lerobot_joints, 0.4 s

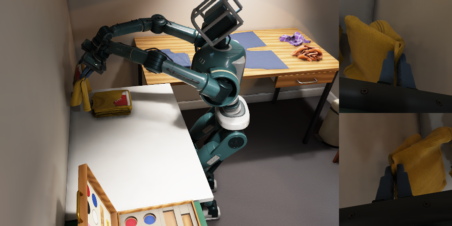R joints 107 11 -108 49 93 -51 -61, 737 -74 261, 65 16 -74, -72 -17 -67, 7. L joints 115 1 -124 54 91 -62 -21, 701 65 258, 64 17 -75, 73 17 66, 7. Torso joints 351. Base. Camera 281 1371 1100, -1 -78 -63, -100 -2 4
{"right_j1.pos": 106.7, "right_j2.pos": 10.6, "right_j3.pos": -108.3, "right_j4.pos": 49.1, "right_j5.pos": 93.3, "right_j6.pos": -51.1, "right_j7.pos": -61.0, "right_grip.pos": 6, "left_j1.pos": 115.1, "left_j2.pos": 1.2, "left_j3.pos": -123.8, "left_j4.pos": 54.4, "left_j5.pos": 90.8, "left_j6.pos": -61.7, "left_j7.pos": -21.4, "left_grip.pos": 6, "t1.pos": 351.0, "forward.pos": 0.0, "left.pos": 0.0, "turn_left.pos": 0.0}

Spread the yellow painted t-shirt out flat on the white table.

{"right_j1.pos": 105.8, "right_j2.pos": 12.1, "right_j3.pos": -109.3, "right_j4.pos": 52.5, "right_j5.pos": 90.9, "right_j6.pos": -48.6, "right_j7.pos": -57.7, "right_grip.pos": 5, "left_j1.pos": 114.3, "left_j2.pos": 1.7, "left_j3.pos": -124.7, "left_j4.pos": 56.8, "left_j5.pos": 88.4, "left_j6.pos": -60.1, "left_j7.pos": -18.2, "left_grip.pos": 4, "t1.pos": 351.0, "forward.pos": -0.1, "left.pos": 0.2, "turn_left.pos": 0.0}
